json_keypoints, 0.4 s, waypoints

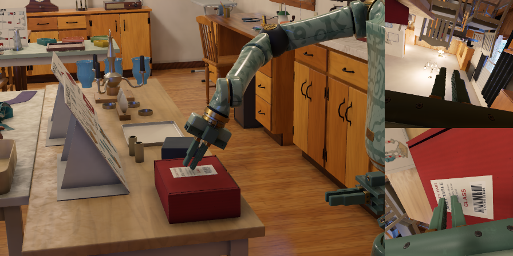R 612 -16 99, 50 7 -86, -85 -13 -51, 10. L 321 314 120, 99 15 -2, -15 99 -2, 12. Base. Camera 643 1563 630, -2 -96 -27, -100 3 -3
{"right": {"points": [552.3, -24.3, 202.8, 625.2, -13.7, 106.9, 599.6, -17.6, 91.7]}, "left": {"points": [202.0, 296.2, 122.1, 318.3, 329.6, 119.9, 323.0, 297.9, 120.7]}, "base": [0.0, 0.0, 0.000]}

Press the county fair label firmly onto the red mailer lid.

{"right": {"points": [551.2, -23.6, 198.9, 623.6, -13.3, 102.5, 597.9, -17.3, 87.5]}, "left": {"points": [202.5, 296.8, 121.8, 318.9, 330.3, 119.4, 323.6, 298.6, 120.2]}, "base": [-0.1, 0.1, 0.000]}
